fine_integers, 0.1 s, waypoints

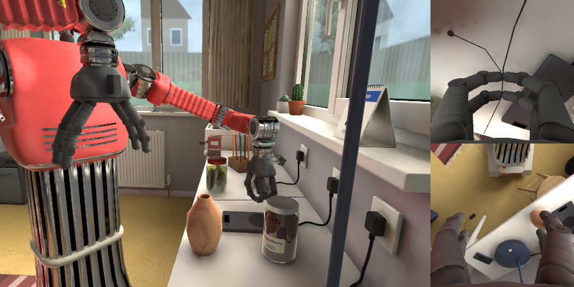R 440 -96 253, 0 0 -100, 0 100 0, 126, tips 18 -74 147, 18 74 147, -18 74 147, -18 -74 147. L 513 360 24, 0 0 -100, 88 -47 0, 0, tips 18 8 130, 18 -7 130, -18 -7 130, -18 7 130. Camera 877 -310 363, -62 76 -20, 77 64 2
43999,-9579,25278,-21,-31396,2,12610,1842,-7383,14668,1842,7364,14674,-1842,7364,14674,-1842,-7364,14674,51348,35994,2437,26886,16218,23,0,1842,760,12971,1842,-674,12998,-1842,-722,13027,-1842,733,13032

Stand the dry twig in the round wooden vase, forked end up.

44001,-9589,25262,-21,-31404,0,12610,1842,-7381,14668,1842,7362,14674,-1842,7362,14675,-1842,-7362,14675,51375,35989,2819,26893,16184,67,0,1842,625,12881,1842,-273,12770,-1842,-239,12773,-1842,239,12782
